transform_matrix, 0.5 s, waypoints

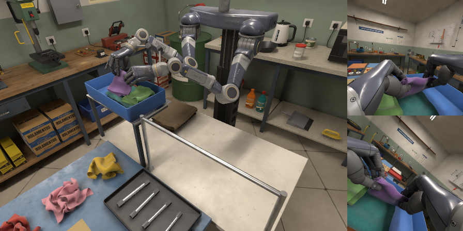R 666 -181 423, 45 3 -89, 89 5 45, 6, tips 17 28 125, 26 48 125, 3 51 126, -13 49 122, -28 88 110. L 661 -98 423, 32 -77 -55, -89 -5 -45, 6, tips 14 -33 125, 16 -54 126, 4 -53 127, -13 -49 123, -28 -49 109. Base. Camera 1131 719 845, -55 -60 -58, -71 70 -5
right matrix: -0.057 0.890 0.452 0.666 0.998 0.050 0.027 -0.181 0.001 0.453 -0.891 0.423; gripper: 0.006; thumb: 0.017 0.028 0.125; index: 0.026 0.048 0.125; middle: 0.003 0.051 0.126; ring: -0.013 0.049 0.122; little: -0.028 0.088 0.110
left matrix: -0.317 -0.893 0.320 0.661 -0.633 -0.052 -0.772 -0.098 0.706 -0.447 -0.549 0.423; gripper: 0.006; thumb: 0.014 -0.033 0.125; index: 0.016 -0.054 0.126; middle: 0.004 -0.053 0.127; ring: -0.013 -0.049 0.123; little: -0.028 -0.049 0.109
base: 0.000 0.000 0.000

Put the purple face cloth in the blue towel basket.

right matrix: -0.062 0.897 0.438 0.657 0.998 0.058 0.024 -0.183 -0.004 0.438 -0.899 0.417; gripper: 0.000; thumb: 0.018 0.059 0.113; index: 0.020 0.036 0.120; middle: 0.005 0.043 0.122; ring: -0.012 0.048 0.122; little: -0.028 0.089 0.110
left matrix: -0.297 -0.898 0.324 0.652 -0.663 -0.050 -0.747 -0.098 0.687 -0.437 -0.580 0.418; gripper: 0.000; thumb: 0.018 -0.063 0.113; index: 0.020 -0.035 0.119; middle: 0.005 -0.041 0.121; ring: -0.013 -0.047 0.122
